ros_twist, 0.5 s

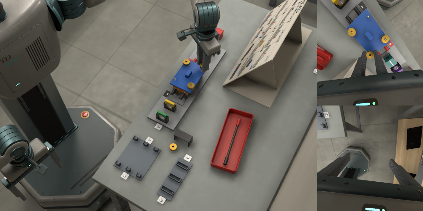R 437 -221 1024, 0 0 -100, 0 -100 0, 128. L 495 463 972, 0 0 -100, -94 33 0, 23. Base. Camera 1054 -260 2198, -39 34 -86, 72 69 -5

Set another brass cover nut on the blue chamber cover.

right_twist: {linear: {x: 0.000, y: 0.000, z: 0.000}, angular: {x: 0.00, y: 0.00, z: 0.00}}
right_gripper: {position: 0.128}
left_twist: {linear: {x: -0.001, y: -0.003, z: -0.001}, angular: {x: -0.01, y: 0.02, z: 1.42}}
left_gripper: {position: 0.012}
cmd_vel: {linear: {x: 0.000, y: 0.000}, angular: {z: 0.000}}
